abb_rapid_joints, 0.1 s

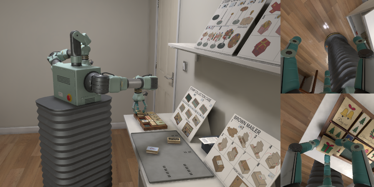R joints 85 12 -97 80 -126 94 -19, 554 -14 879, 8 0 -100, -50 -87 -4, 49, tips 0 -32 146, 28 17 147, -28 17 146. L joints 110 73 -78 133 -115 138 -27, 303 332 1114, 0 -1 -100, 76 -65 0, 142, tips 0 82 147, 71 -41 147, -71 -41 147. Torso joints 374. Base. Camera -797 -1339 1507, 69 68 -25, 70 -71 2
T_ROB_R: MoveAbsJ [85.0,11.6,-97.4,79.6,-126.4,94.3,-19.1], vmax, fine, tool0;
T_ROB_R: g_MoveTo 49.0;
T_ROB_R: Set_thumb [0.0,-32.0,145.9];
T_ROB_R: Set_index [28.1,16.6,146.6];
T_ROB_R: Set_middle [-28.4,16.5,146.2];
T_ROB_L: MoveAbsJ [110.4,72.6,-77.7,133.2,-115.3,137.9,-27.1], vmax, fine, tool0;
T_ROB_L: g_MoveTo 142.1;
T_ROB_L: Set_thumb [0.0,82.0,146.6];
T_ROB_L: Set_index [71.1,-41.0,146.5];
T_ROB_L: Set_middle [-71.1,-41.0,146.5];
Set_torso [374.5];
Set_base [0.0,0.0,0.0];

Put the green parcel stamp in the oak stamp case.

T_ROB_R: MoveAbsJ [84.3,11.4,-97.6,79.2,-126.6,93.8,-19.0], vmax, fine, tool0;
T_ROB_R: g_MoveTo 33.9;
T_ROB_R: Set_thumb [0.0,-30.8,145.7];
T_ROB_R: Set_index [19.4,15.2,144.6];
T_ROB_R: Set_middle [-20.3,15.0,144.2];
Set_base [0.0,-0.1,0.0];
